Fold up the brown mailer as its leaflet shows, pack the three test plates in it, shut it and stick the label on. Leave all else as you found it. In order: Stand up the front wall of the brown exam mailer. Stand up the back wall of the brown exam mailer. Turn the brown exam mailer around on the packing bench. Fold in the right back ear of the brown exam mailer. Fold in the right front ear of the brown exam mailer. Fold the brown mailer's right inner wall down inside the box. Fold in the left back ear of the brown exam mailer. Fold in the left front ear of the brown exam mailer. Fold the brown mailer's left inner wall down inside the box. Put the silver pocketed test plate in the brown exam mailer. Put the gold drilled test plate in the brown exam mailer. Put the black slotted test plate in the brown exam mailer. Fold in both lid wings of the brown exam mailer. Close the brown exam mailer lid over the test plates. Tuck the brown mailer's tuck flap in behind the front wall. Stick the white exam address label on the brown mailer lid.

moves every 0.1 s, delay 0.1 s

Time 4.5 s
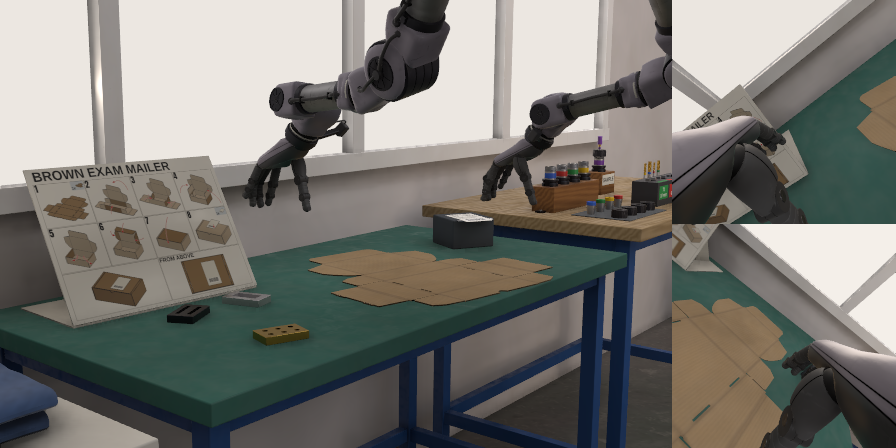C509 R596566738500600500424500566096t515488623i526605624m505606625r484606622l460602603e664494662 L474562685500600500575500434096t515512623i526395624m505394625r484394622l460398603e525496595

hold
B501496495
B503486482
B506473464
B509460448
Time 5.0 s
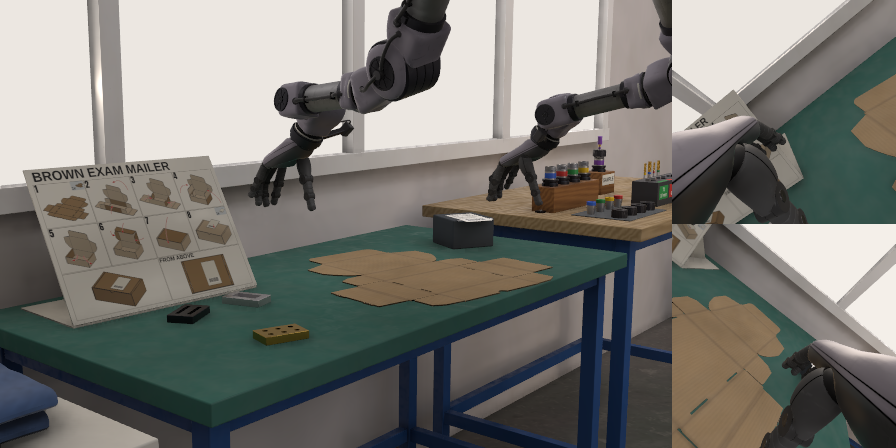C509 R606566741500600500428500569096t515488623i526605624m505606625r484606622l460602603e670494663 L481562695500600500572500431096t515512623i526395624m505394625r484394622l460398603e528496602

B510451437
B511446431
B511448432
B509454440
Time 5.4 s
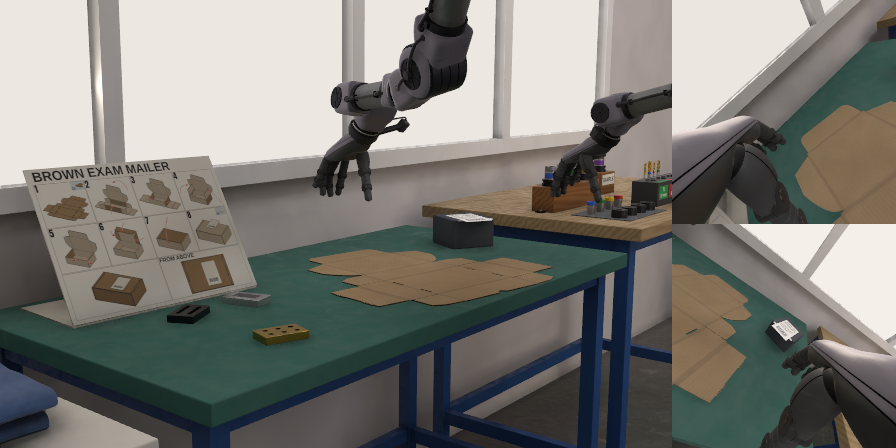C509 R648566755500600500442500582096t515488623i526605624m505606625r484606622l460602603e696493664 L517561732500600500558500418096t515512623i526395624m505394625r484394622l460398603e545496632

B508462450
B506474466
B503489485
hold
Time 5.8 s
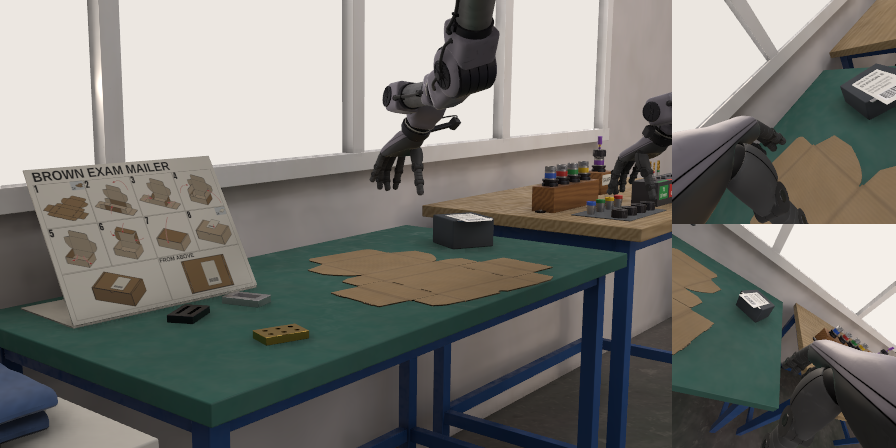C509 R673566758500600500451500587096t515488623i526605624m505606625r484606622l460602603e710493663 L540561750500600500548500413096t515512623i526395624m505394625r484394622l460398603e557496647

hold
hold
hold
hold
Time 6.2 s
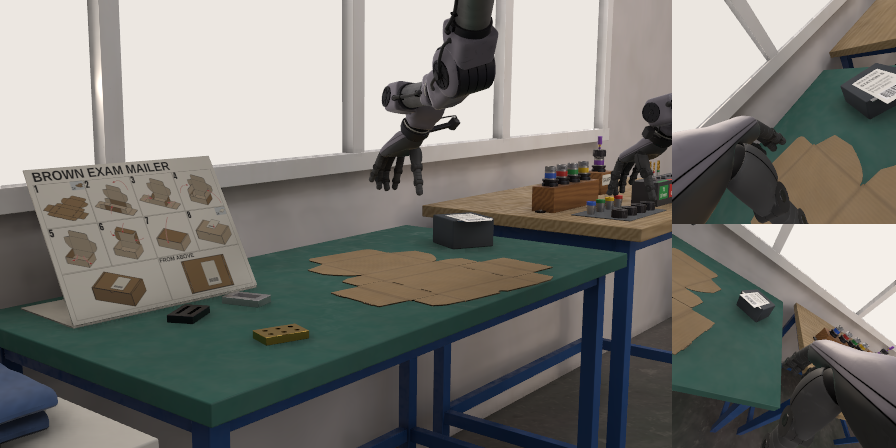C509 R672566757500600500451500587096t515488623i526605624m505606625r484606622l460602603e710494663 L539562749500600500549500413096t515512623i526395624m505394625r484394622l460398603e556496646

hold
L499500500
L495500500502499501500
L488501500504496503500
L479501500507493506500
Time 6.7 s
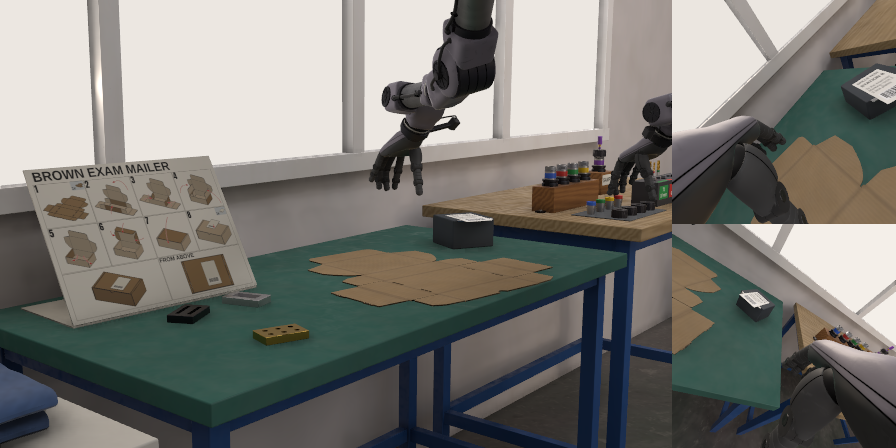C509 R672566757500600500451500587096t515488623i526605624m505606625r484606622l460602603e710494663 L537561749499600502550502413096t515512623i526395624m505394625r484394622l460398603e556497646

L470500499511492509500
L463498498515491511500
L459495496518491512500
L456490494522493514500
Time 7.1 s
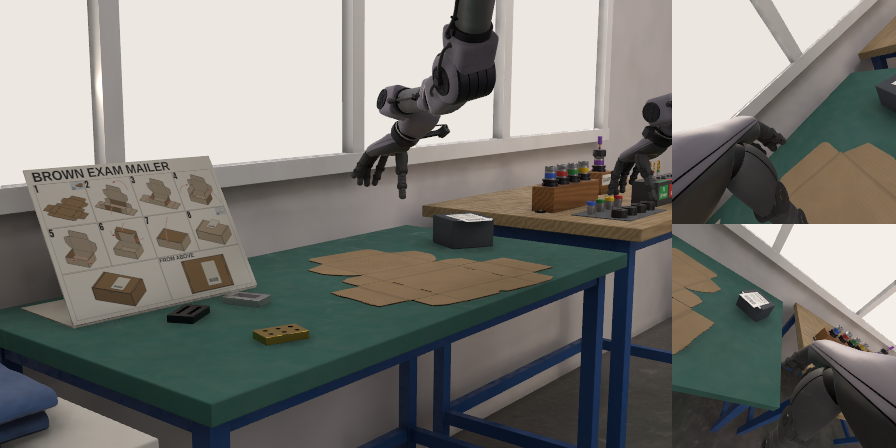C509 R672566757500600500451500587096t515488623i526605624m505606625r484606622l460602603e710494663 L524561749485597518558523422096t515512623i526395624m505394625r484394622l460398603e555501640

L458485490525496515500
L465479488526502516500
L478472488523509520500
L491467486519516523500
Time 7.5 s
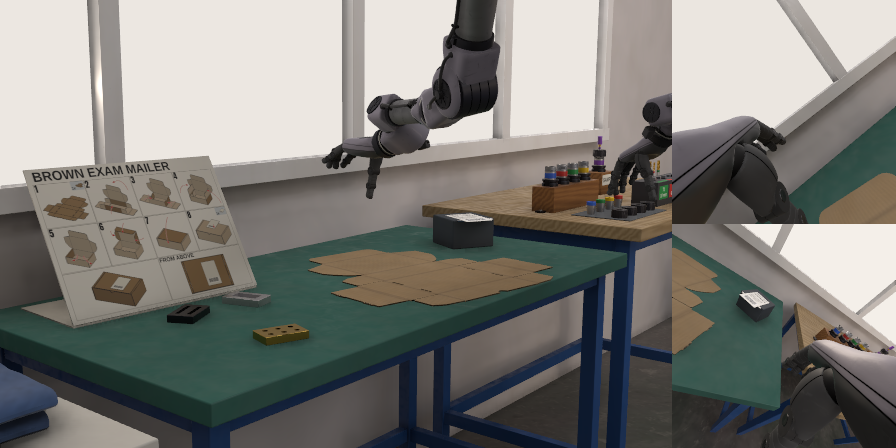C509 R672566757500600500451500587096t515488623i526605624m505606625r484606622l460602603e710494663 L507553746465580549550560438096t515512623i526395624m505394625r484394622l460398603e555507628

L506466483515522525500e508513467
L517469478510526528500e511512466
L528476473504529528500
L535486467499530527500
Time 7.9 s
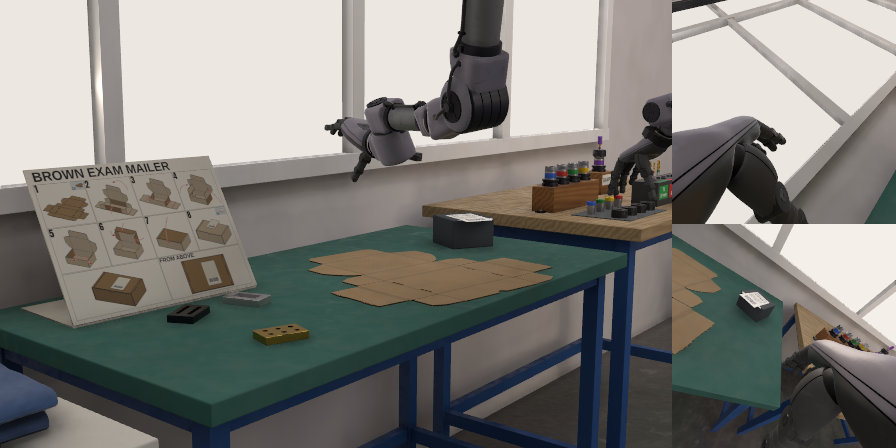C509 R672566757500600500451500587096t515488623i526605624m505606625r484606622l460602603e710494663 L510539740461554574503581442096t515512623i526395624m505394625r484394622l460398603e559512614

L536497459493530525500
L534508452486529523500
L529518445480527521500
L521523439476523519500
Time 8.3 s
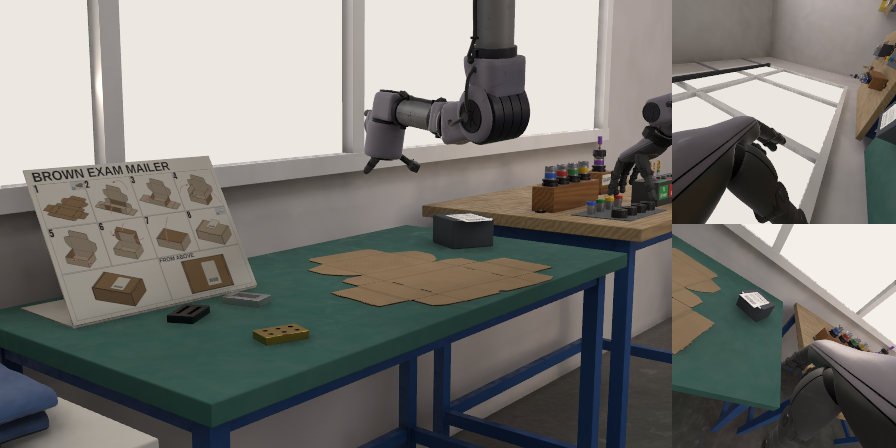C509 R672566757500600500451500587096t515488623i526605624m505606625r484606622l460602603e710494663 L525539722475554580452565441096t515512623i526395624m505394625r484394622l460398603e565515599

L512525434473519517500
L505524430471515515500
L498519431471510514500
L494514432471506512500
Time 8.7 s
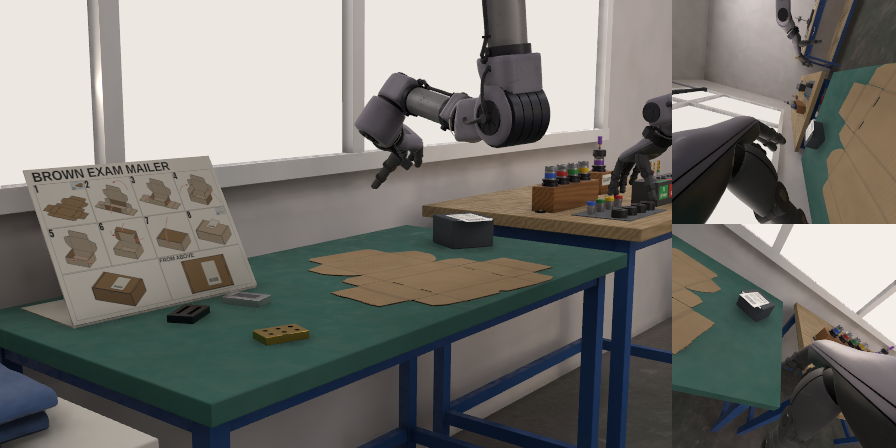C509 R672566757500600500451500587096t515488623i526605624m505606625r484606622l460602603e710494663 L530551690477579557424522439096t515512623i526395624m505394625r484394622l460398603e568514585

L491510434472503511500
L490505440475500509500
L491501450480499507500
L492498458483498506500
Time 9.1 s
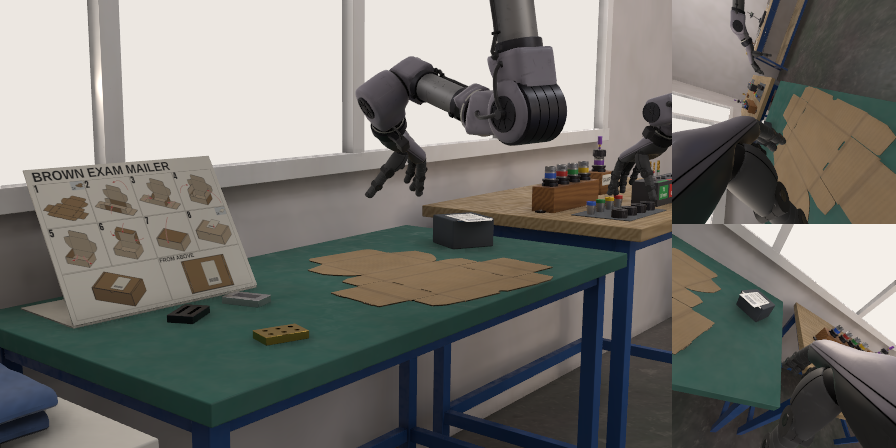C509 R672566757500600500451500587096t515488623i526605624m505606625r484606622l460602603e710494663 L527554666468590531421493438096t515512623i526395624m505394625r484394622l460398603e571512576

L493497468487498505500
L496498481492498503500
L498499491496499501500
hold
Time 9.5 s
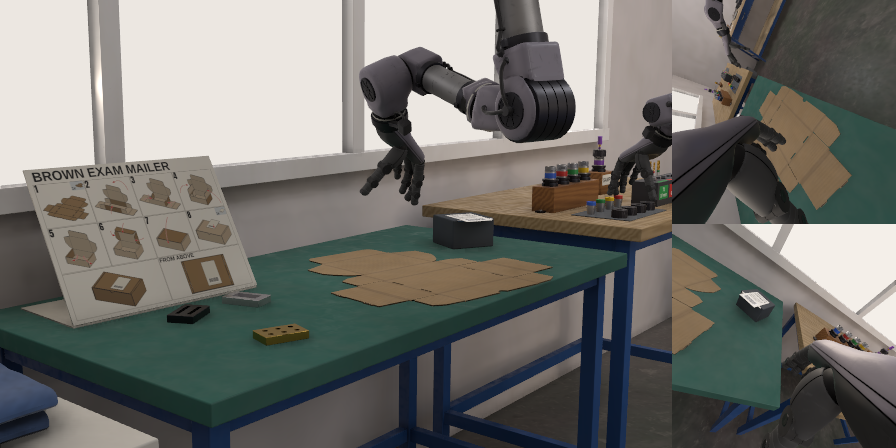C509 R672566757500600500451500587096t515488623i526605624m505606625r484606622l460602603e710494663 L524553654463591516424479439096t515512623i526395624m505394625r484394622l460398603e572512574

hold
hold
R474497503503484497500 L500501501
R448495506506467494500 L500503501
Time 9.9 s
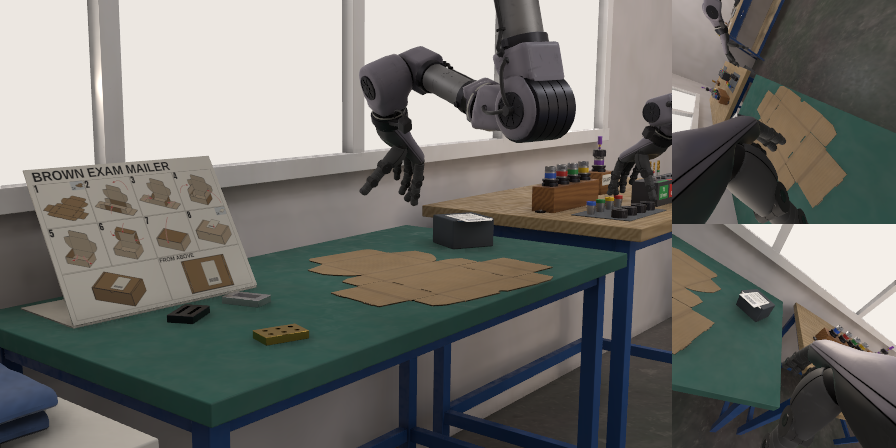C509 R669566757502600502444500583096t515488623i526605624m505606625r484606622l460602603e708495663 L525553654463592515424479439096t515512623i526395624m505394625r484394622l460398603e572512574

R434493508508460493500 L498503501
R436492508508459493500 L500504500
R438492507508459493500 L501505499
R436493508508459493500 L500505500
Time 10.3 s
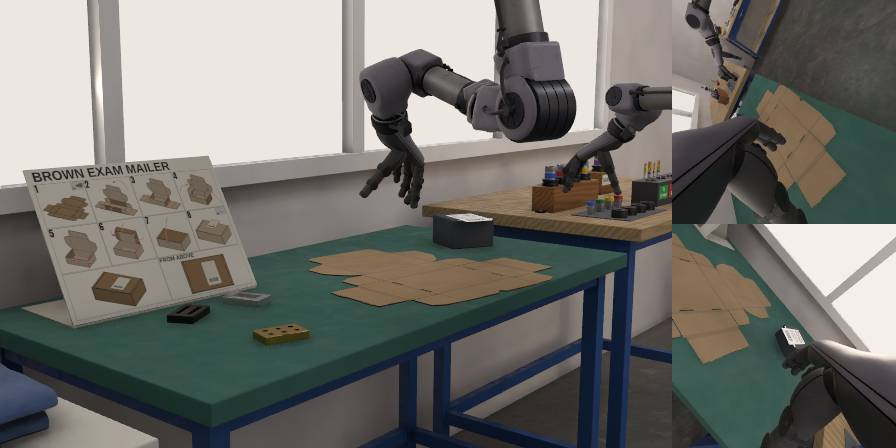C509 R642563761507598516408500538096t515488623i526605624m505606625r484606622l460602603e688505670 L524555654463592515424479439096t515512623i526395624m505394625r484394622l460398603e573512574

R436493508508459493500 L499504500
R438493508508460493500 L500503500
R439493508508459493500 L500504500
R439493507507460493500 L500504500
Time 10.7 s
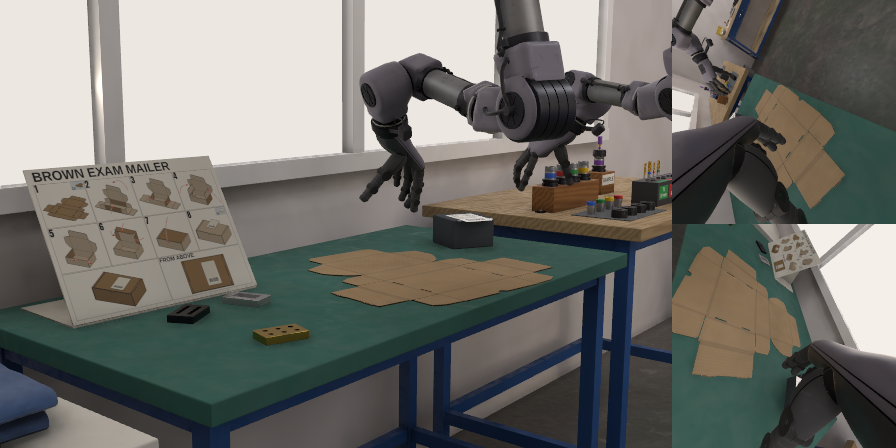C509 R616560764503595531402509481096t515488623i526605624m505606625r484606622l460602603e662508681 L524556654463592515424479439096t515512623i526395624m505394625r484394622l460398603e572512573

R438494508508460493500 L500504500
R444495507507463494500 L500504500
R465497504505476496500
R487498501502491498500
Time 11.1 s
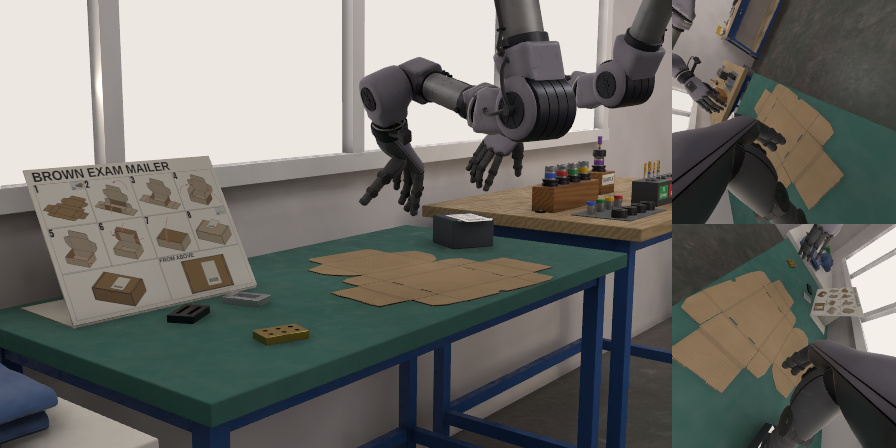C509 R593558767493592539424520438096t515488623i526605624m505606625r484606622l460602603e638501691 L524558654463592515424479439096t515512623i526395624m505394625r484394622l460398603e572512573

hold
hold
hold
hold
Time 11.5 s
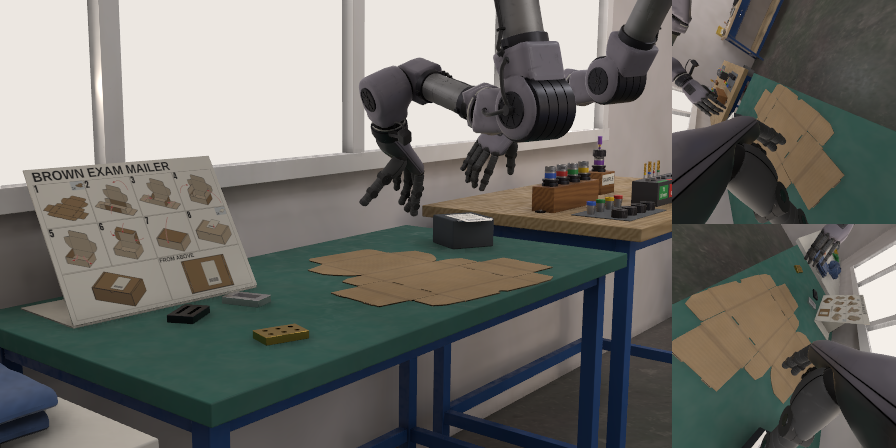C509 R593558767493592540425521438096t515488623i526605624m505606625r484606622l460602603e638501691 L524558654463592515424479439096t515512623i526395624m505394625r484394622l460398603e572512573

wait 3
R500502500 L500501499
R500507500e500506501 L500506499e500506499
R500513500e500514501 L500514500e500514500
R500520500e500520500 L500521500e500521501
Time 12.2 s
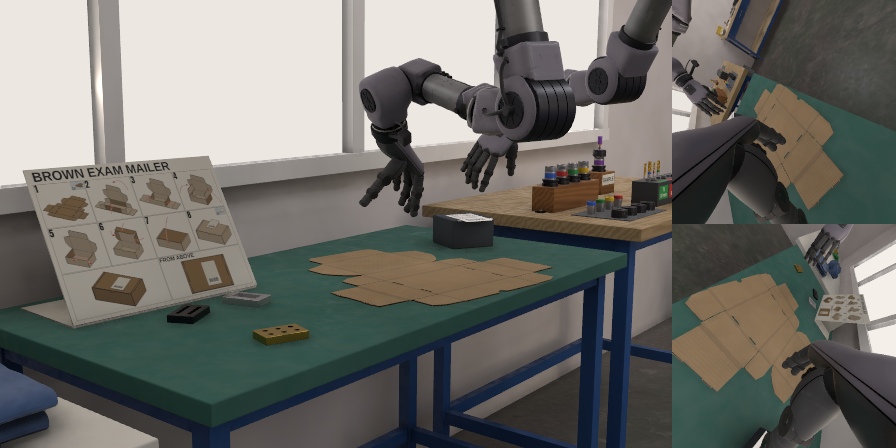C509 R593560767493592540425521438096t515488623i526605624m505606625r484606622l460602603e638504691 L524560654463592515424479439096t515512623i526395624m505394625r484394622l460398603e572514573

R500524500e500521501 L500524500e500521500
R500527500e500521501 L500526500e500521500
R500524500e500521501 L500524500e500521500
R500521500e500521500 L500521500e500521500
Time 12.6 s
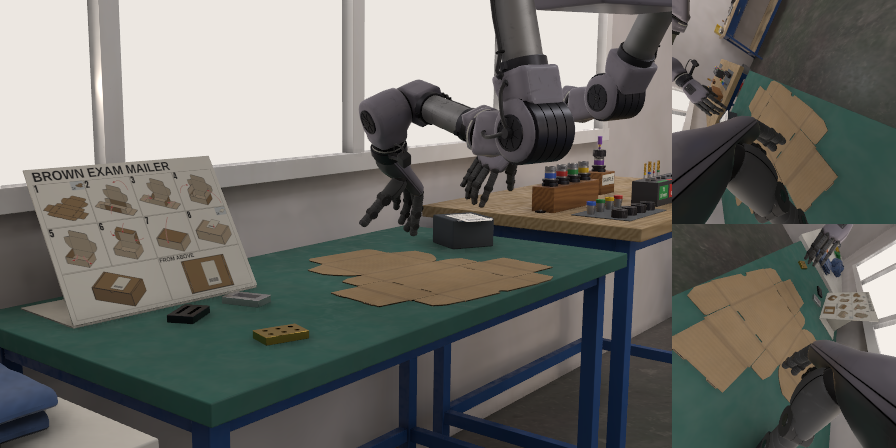C509 R594570767493592540425521438096t515488623i526605624m505606625r484606622l460602603e638513691 L524570654463592515424479439096t515512623i526395624m505394625r484394622l460398603e572523573

R500520500e500521500 L500520500e500521500
R500521500e500521500 L500521500e500521500
R500520500e500520500 L500520500e500521500
R500520500e500521500 L500520500e500521500
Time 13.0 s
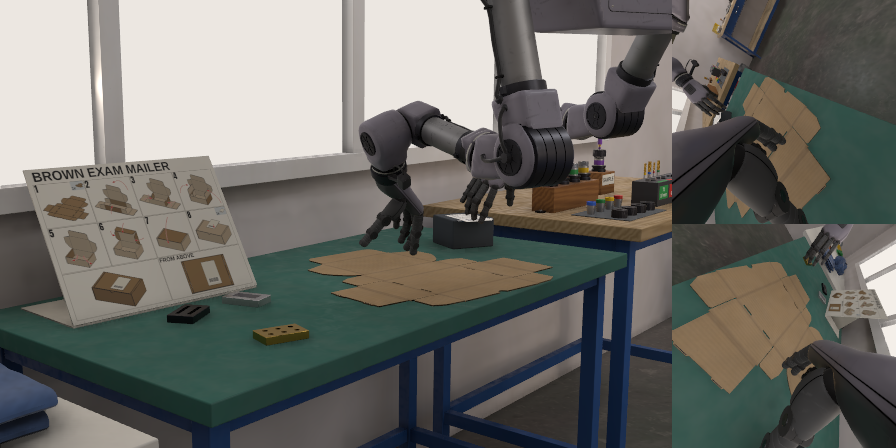C509 R594579767493592540425521438096t515488623i526605624m505606625r484606622l460602603e638521691 L524579654463592515424479439096t515512623i526395624m505394625r484394622l460398603e572532573

R500520500e500521500 L500520500e500521500
R500521500e500521500 L500521500e500521500
R500520500e500521500 L500521500e500521500
R500518500e500521500 L500518500e500521500
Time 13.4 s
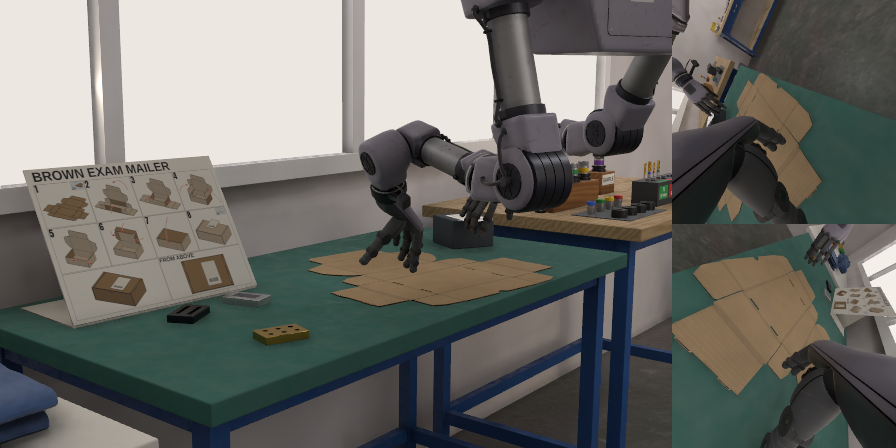C509 R594588767493592540425521438096t515488623i526605624m505606625r484606622l460602603e638530691 L524588654463592515424479439096t515512623i526395624m505394625r484394622l460398603e572541573

R500512500e501519500 L500512500e500519501
hold
hold
hold
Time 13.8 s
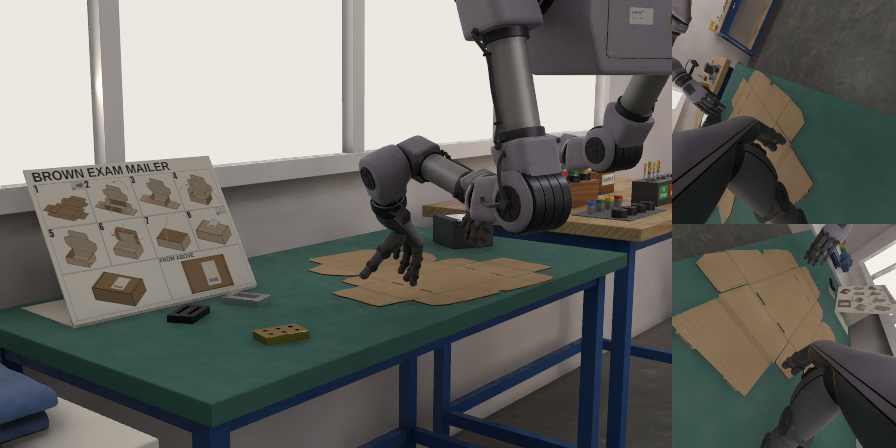C509 R593591767493592540425521438096t515488623i526605624m505606625r484606622l460602603e638535691 L524591654463592515424479439096t515512623i526395624m505394625r484394622l460398603e572545573

hold
hold
R500508500 L500508500
R499516501 L500516500
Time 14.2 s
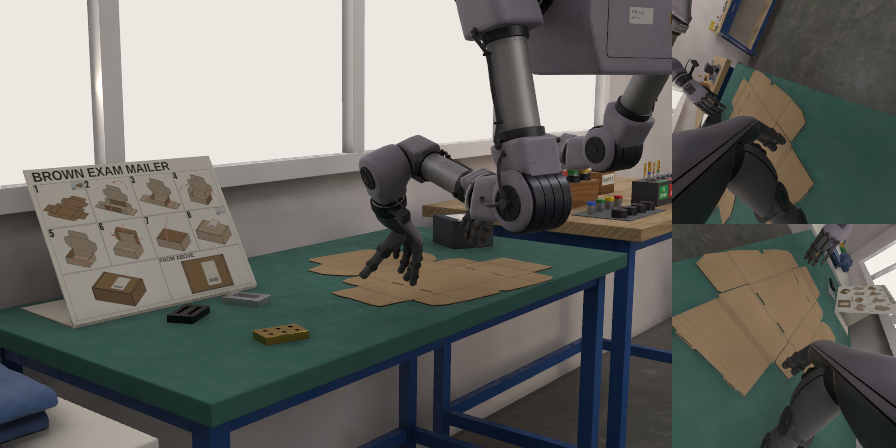C509 R594593767493592540425521438096t515488623i526605624m505606625r484606622l460602603e638535691 L524593654463592515424479439096t515512623i526395624m505394625r484394622l460398603e572545573

R499520501 L500520500
R499519501 L500518500500501501500
R500512500 L500512500
hold
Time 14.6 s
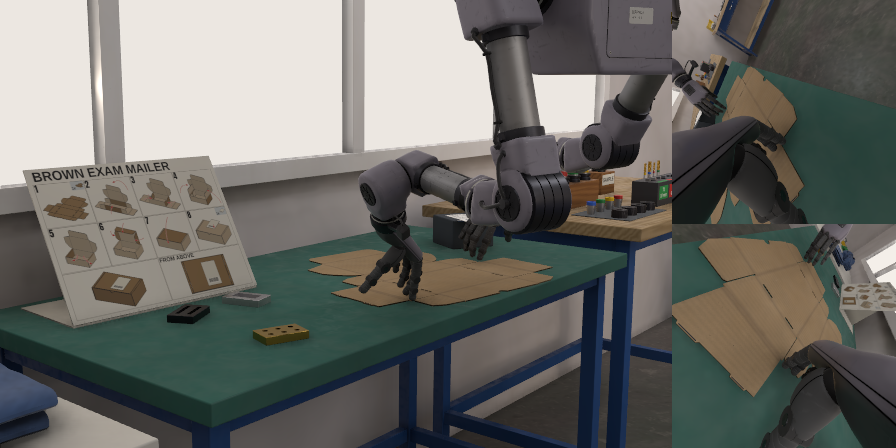C509 R593600768493592539425521438096t515488623i526606624m505606625r484606622l460602603e637534692 L524600654462591515423478440096t515512623i526395624m505394625r484394622l460398603e572545573

hold
L500500500
R500501500
hold
L500501501
R499502499 L500502503
R505503493 L497502501
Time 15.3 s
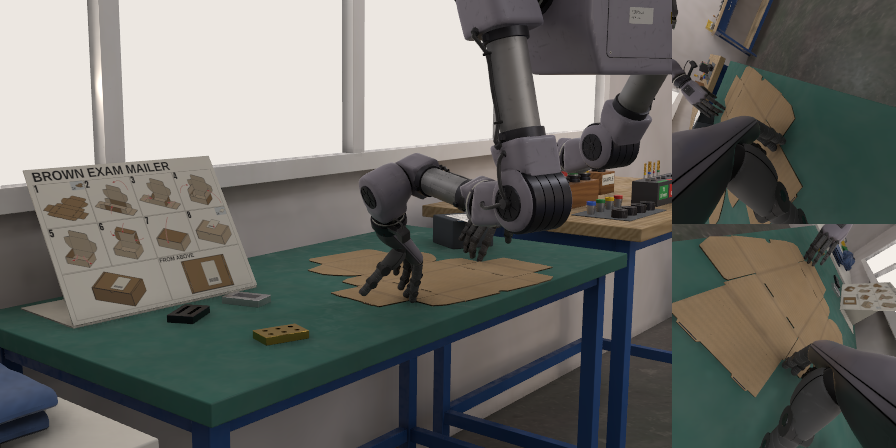C509 R593600768493592539425521438096t515488623i526605624m505606625r484606622l460602603e637534692 L524600654462591515423479440096t515512623i526394624m505394625r484394622l460398603e572545573

R517503482 L492502494
R527503472 L486502490
R531503467 L483501492
R531503467 L481501500i500502501
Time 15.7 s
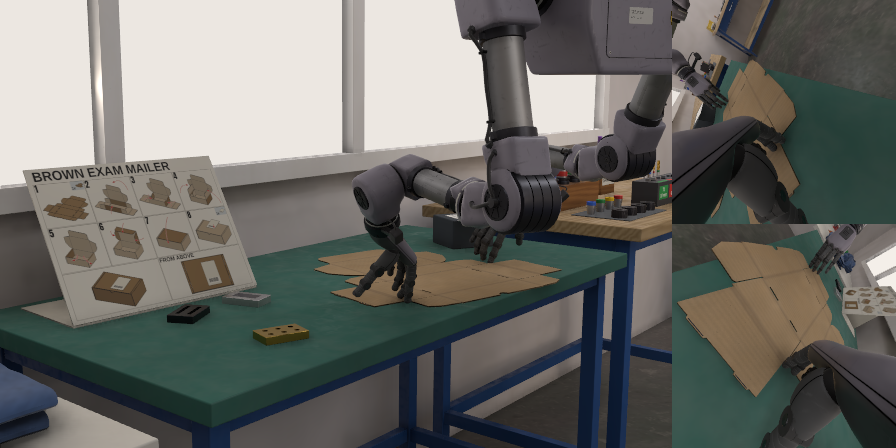C509 R602600758492592539424520438096t515488623i526606624m505606625r484606622l460602603e646541682 L519600652463592515423479439096t515512623i526392624m505394625r484394622l460398603e565545569

R530502469 L481501507i500503501
R528502468 L484501511
R528502466 L485501513i500503501
R526502465 L487501515
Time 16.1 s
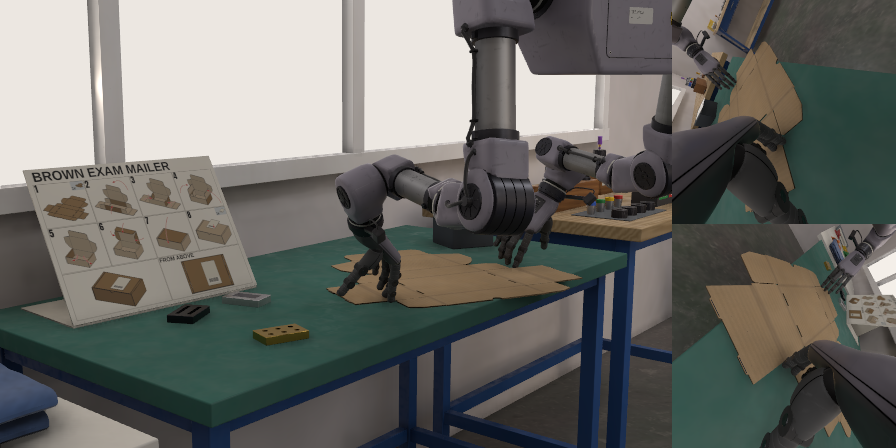C509 R613600746492591540424520438096t515488623i526606624m505606625r484606622l460602603e660546669 L512600656463592515423479440096t515512623i526396625m505394625r484394622l460398603e557546572

R525502464i500499500 L489501517
R523502463 L492502519i500499500
R523503463 L494502519i500497499
R521503461i500501500 L495502519
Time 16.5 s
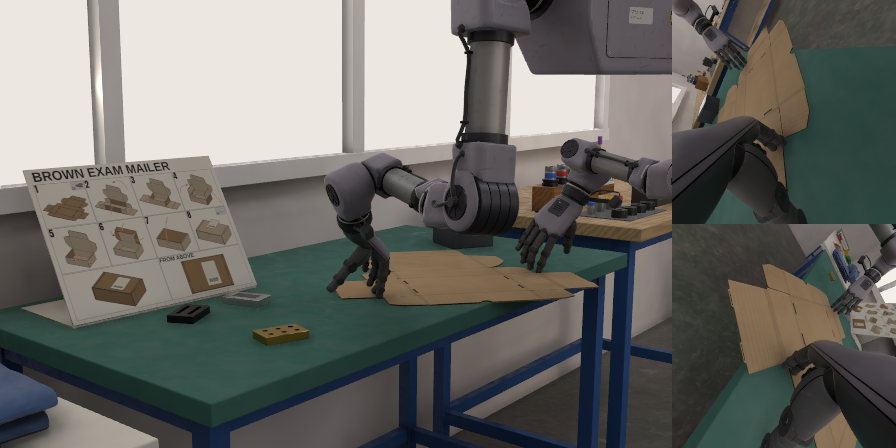C509 R623600731492591540424520438096t515488623i526603625m505606625r484606622l460602603e673546656 L508600664463592516423479440096t515512623i526397625m505394625r484394622l460398603e554548580

R519503461 L496502519i500496499
R517504460i500504499 L497502519
R516503459 L499502520i500496499
R513502459i500504498 L501502520
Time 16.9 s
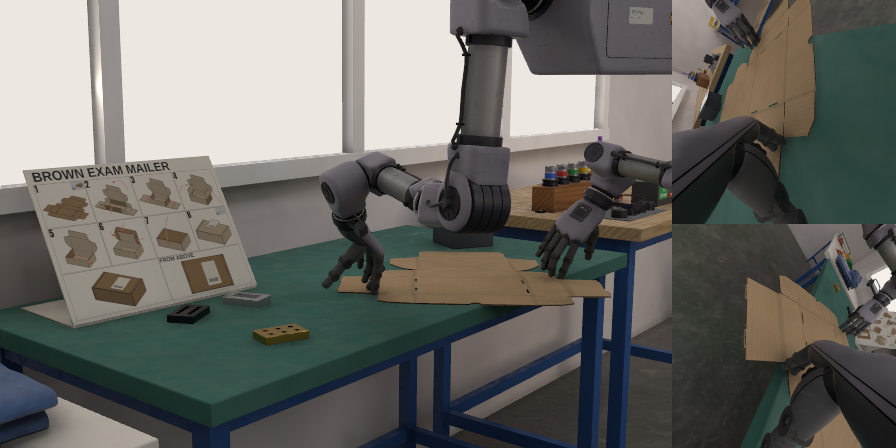C509 R630600715492592539425521438096t515488623i526603625m505606625r484606622l460602603e684544642 L507600672463592516423479440096t515512623i526397625m505394625r484394622l460398603e553549589

R511502459 L502502521i501495498
R508502458i500504498 L502502521
R506501458 L503502520
R503500458m500501500 L504502520i500497499
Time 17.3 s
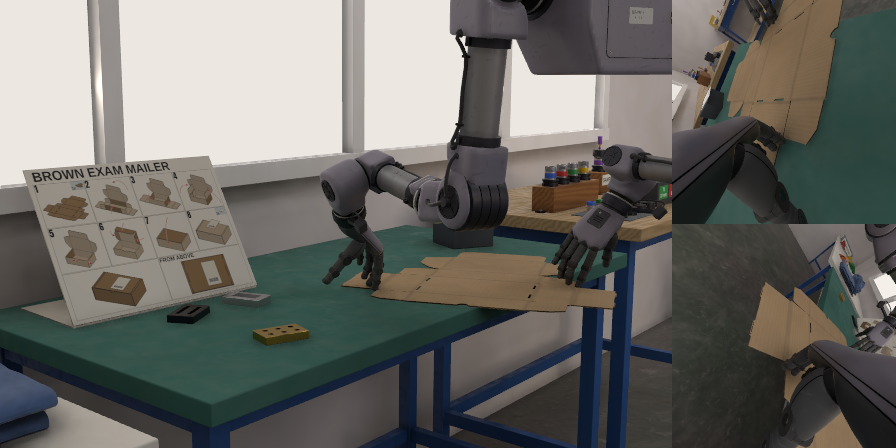C509 R633601698493591540425521438096t515488623i526603625m505606625r484606622l460602603e687540625 L507600680463592515423479440096t515512623i526393624m505394625r484394622l460398603e554548598

R500500458 L505502520
R498500460 L506502520
R496500459 L506502521
R496500468i500504499 L505502515i500501500
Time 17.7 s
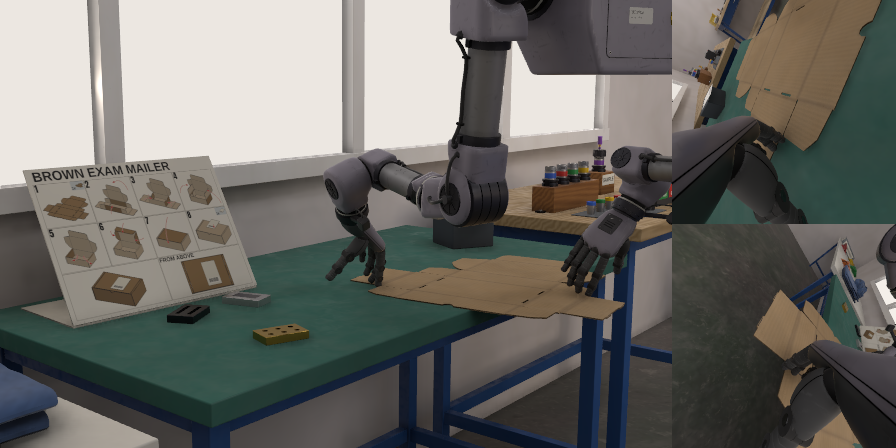C509 R633601680493591540425521438096t515488623i526603625m505606625r484606622l460602603e681534606 L509600689463592515423479440096t515512623i526392623m505394625r484394622l460398603e556547607

R497500484i500503499 L503501507
R500496496 L501498502
R502489501 L499491501i500502501
R502484500 L498484501
